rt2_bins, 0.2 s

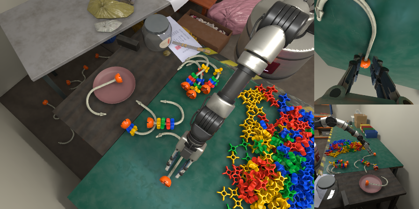R 804 -32 63, 59 -2 -81, -4 100 -6, 32. Camera 920 -1 883, -31 -28 -91, -62 78 -3

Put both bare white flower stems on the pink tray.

0 130 128 118 128 129 128 187
